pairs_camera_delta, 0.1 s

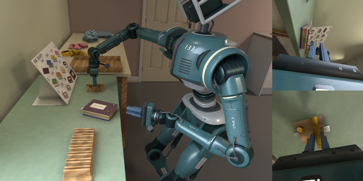R -269 -43 1298, -6 89 44, 12 45 -89, 19. L -34 96 972, -95 -19 26, 5 -89 -45, 12. Base. Camera 604, 5 -89 -45

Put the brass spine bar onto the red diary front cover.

R: position x=+2 y=+1 z=-3 rotation rx=+0.0 ry=-0.7 rz=-0.3 grip=-18 | L: position x=+0 y=+0 z=+0 rotation rx=+0.0 ry=-0.1 rz=+0.1
